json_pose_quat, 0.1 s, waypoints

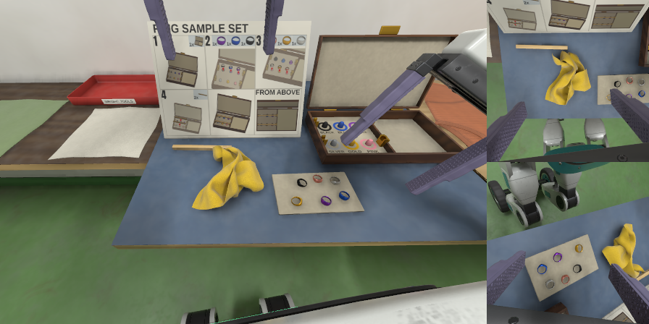R 307 -267 155, -3 49 -87, 53 74 40, 128. L 440 -23 293, 0 0 -100, 0 -100 0, 128. Base. Head -9 49. Camera 147 -12 376, 65 -10 -75, -15 -99 0
{"right": {"position": [0.307, -0.267, 0.155], "rotation": [0.084, -0.266, -0.930, -0.239], "gripper": 0.128}, "left": {"position": [0.440, -0.023, 0.293], "rotation": [0.000, -1.000, 0.000, 0.000], "gripper": 0.128}, "base": [0.000, 0.000, 0.000], "head": [-0.150, 0.850]}

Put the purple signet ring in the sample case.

{"right": {"position": [0.312, -0.241, 0.152], "rotation": [0.089, -0.276, -0.935, -0.203]}, "head": [-0.154, 0.847]}
